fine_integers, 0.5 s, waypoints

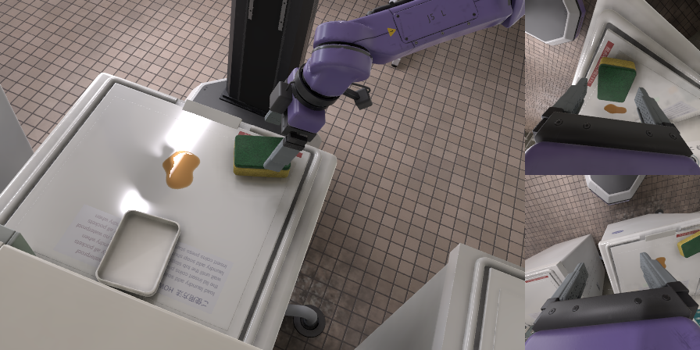R 413 -95 219, 0 0 -100, 0 100 0, 94. L 483 219 60, 11 -29 -95, 93 38 -1, 86. Camera 960 330 683, -54 -14 -83, -39 91 11
41347,-9485,21940,8,31413,-3,9400,48307,21922,5975,16031,23852,-2595,8600

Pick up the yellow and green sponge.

41322,-9482,21950,6,31414,0,9400,48922,19971,2257,16260,23721,-2605,8600
